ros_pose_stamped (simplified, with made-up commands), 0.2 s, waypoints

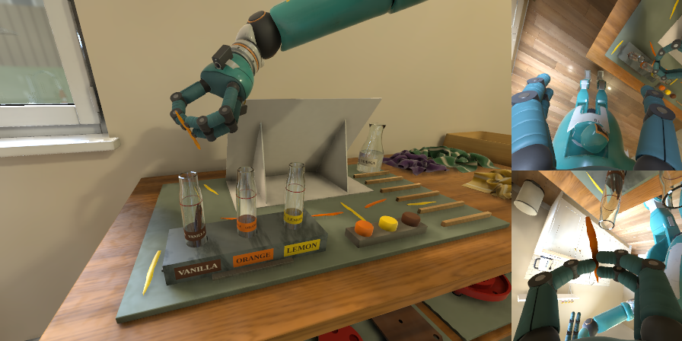R 456 -212 240, -7 77 -63, -94 -27 -23, 0, tips 0 -10 129, 12 8 130, -12 7 130. L 439 -22 429, 1 0 -100, 0 -100 0, 126, tips 0 75 145, 12 -74 147, -12 -74 147. Base. Head -46 21. Camera 173 -67 293, 65 -67 -36, -72 -70 0
right_pose: {position: {x: 0.4556, y: -0.2123, z: 0.2404}, orientation: {x: -0.749, y: 0.505, z: 0.269, w: 0.334}}
right_gripper: {position: 0.0002}
right_thumb: {thumb_x: 0.0000, thumb_y: -0.0101, thumb_z: 0.1292}
right_index: {index_x: 0.0115, index_y: 0.0076, index_z: 0.1301}
right_middle: {middle_x: -0.0115, middle_y: 0.0068, middle_z: 0.1300}
left_pose: {position: {x: 0.4392, y: -0.0215, z: 0.4287}, orientation: {x: -1.000, y: 0.000, z: -0.003, w: 0.000}}
left_gripper: {position: 0.1261}
left_thumb: {thumb_x: 0.0000, thumb_y: 0.0751, thumb_z: 0.1454}
left_index: {index_x: 0.0115, index_y: -0.0740, index_z: 0.1466}
left_middle: {middle_x: -0.0115, middle_y: -0.0740, middle_z: 0.1466}
base: {forward: 0.0000, left: 0.0000, turn_left: 0.000}
head: {pan: -0.799, tilt: 0.368}

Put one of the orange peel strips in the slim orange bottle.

right_pose: {position: {x: 0.4384, y: -0.2240, z: 0.2495}, orientation: {x: -0.701, y: 0.518, z: 0.322, w: 0.369}}
right_gripper: {position: 0.0000}
right_thumb: {thumb_x: 0.0000, thumb_y: -0.0082, thumb_z: 0.1277}
right_index: {index_x: 0.0115, index_y: 0.0062, index_z: 0.1296}
right_middle: {middle_x: -0.0115, middle_y: 0.0049, middle_z: 0.1290}
left_pose: {position: {x: 0.4394, y: -0.0215, z: 0.4286}, orientation: {x: -1.000, y: 0.000, z: -0.003, w: 0.001}}
head: {pan: -0.797, tilt: 0.366}
